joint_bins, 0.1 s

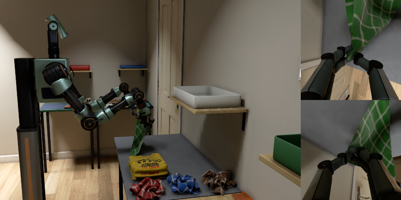R joints 26 -11 96 2 -99 -137, 610 -126 952, 38 22 -90, -74 66 -15, 0, tips 0 -6 145, 12 4 146, -12 5 147. L joints 22 -7 101 10 -95 2, 606 132 954, 44 -29 -85, -89 -4 -45, 0, tips 0 3 145, 12 -4 148, -12 -2 145. Torso joints 742. Base. Camera 209 -1703 1413, 25 95 -18, 97 -25 1

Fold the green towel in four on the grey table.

128 128 136 131 128 129 0 128 128 128 128 128 128 128 128 128 130 127 133 126 127 128 1 128 128 128 128 128 128 128 128 128 128 128 128 128
